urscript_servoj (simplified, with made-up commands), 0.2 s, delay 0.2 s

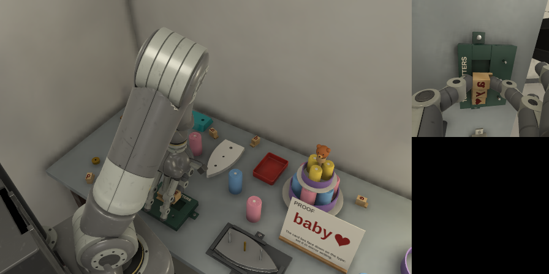R joints 21 26 54 137 -41 47 -151, 326 158 70, -17 -5 -98, -95 -26 17, 22, tips 0 -23 176, 30 95 176, 0 23 178, -30 95 176. Torso joints 733. Base. Camera -18 -474 996, 43 57 -70, 77 -64 -5
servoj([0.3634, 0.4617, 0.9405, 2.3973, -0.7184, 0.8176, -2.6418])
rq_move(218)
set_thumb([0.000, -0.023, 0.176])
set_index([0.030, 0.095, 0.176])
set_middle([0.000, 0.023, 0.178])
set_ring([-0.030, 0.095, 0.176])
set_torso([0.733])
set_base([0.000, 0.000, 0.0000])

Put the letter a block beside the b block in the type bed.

servoj([0.3108, 0.5106, 0.8803, 2.3981, -0.7676, 0.7716, -2.5798])
rq_move(243)
set_thumb([0.000, -0.008, 0.170])
set_middle([0.000, 0.000, 0.169])
